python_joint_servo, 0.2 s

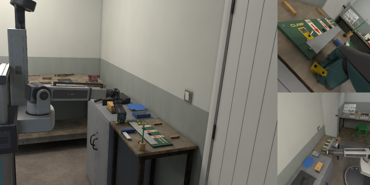R joints -18 83 120 -37 -88 99, 654 76 15, 0 0 -100, 20 -98 0, 19, tips 16 30 122, 21 64 123, 4 64 123, -12 62 120, -28 61 108. Torso joints 688. Base. Camera -11 -1730 739, 39 89 -24, 92 -38 7
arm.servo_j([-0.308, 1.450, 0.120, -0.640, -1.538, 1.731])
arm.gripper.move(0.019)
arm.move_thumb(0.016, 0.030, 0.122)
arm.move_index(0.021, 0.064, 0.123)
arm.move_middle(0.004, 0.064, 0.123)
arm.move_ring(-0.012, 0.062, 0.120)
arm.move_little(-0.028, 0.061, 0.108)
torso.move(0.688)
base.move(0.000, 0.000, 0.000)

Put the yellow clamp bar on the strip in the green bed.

arm.servo_j([-0.308, 1.450, 0.120, -0.640, -1.537, 1.732])
arm.gripper.move(0.004)
arm.move_thumb(0.017, 0.045, 0.117)
arm.move_index(0.020, 0.053, 0.121)
arm.move_middle(0.004, 0.060, 0.121)
arm.move_ring(-0.012, 0.060, 0.119)
arm.move_little(-0.028, 0.059, 0.108)
